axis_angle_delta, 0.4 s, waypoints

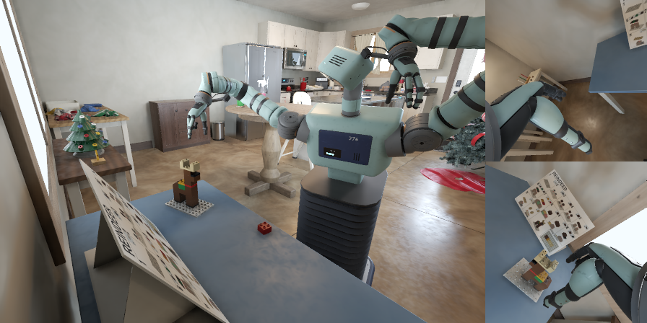R 498 -430 1002, 1 1 -100, 100 6 1, 48, tips 12 -2 105, 12 81 105, 6 36 62. L 329 151 1136, 0 0 -100, -82 -57 0, 81, tips 13 10 103, 18 -89 104, 3 -90 105. Base. Camera 1067 174 1194, -77 -54 -34, -58 81 0

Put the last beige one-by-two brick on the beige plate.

right position: -1.0 -0.8 0.9; rotation: 0.18 0.98 0.06 0.4; gripper: 4.8; thumb: 0.0 0.0 0.0; index: 0.0 0.0 0.0; middle: 0.0 0.0 0.0
left position: 0.1 0.0 0.0; rotation: -0.87 0.50 -0.01 0.1
base: 0.0 0.0 0.0
